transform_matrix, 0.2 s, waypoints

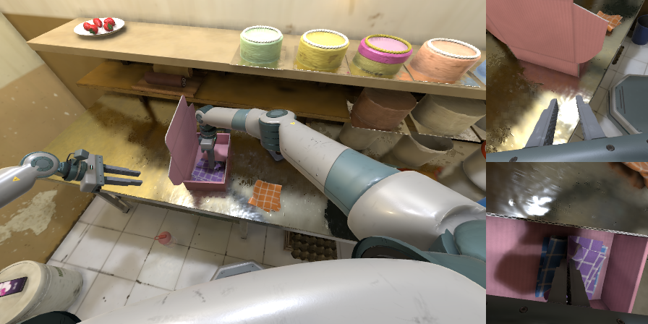R 645 35 34, -27 7 -96, -93 24 28, 3. L 556 321 155, 17 -62 -77, -96 -27 0, 35. Base. Head -12 54. Camera 128 -12 761, 57 -12 -81, -20 -98 0
right matrix: -0.252 -0.928 -0.274 0.645 -0.968 0.242 0.070 0.035 0.002 0.283 -0.959 0.034; gripper: 0.003
left matrix: 0.204 -0.963 0.175 0.556 -0.738 -0.269 -0.619 0.321 0.644 -0.002 -0.765 0.155; gripper: 0.035
base: 0.000 0.000 0.000
head: -0.201 0.948

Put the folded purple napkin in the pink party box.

right matrix: -0.247 -0.927 -0.281 0.650 -0.969 0.238 0.069 0.035 0.003 0.289 -0.957 0.033; gripper: 0.008
left matrix: 0.203 -0.964 0.172 0.556 -0.730 -0.266 -0.629 0.323 0.652 0.003 -0.758 0.154
base: 0.000 -0.001 0.000
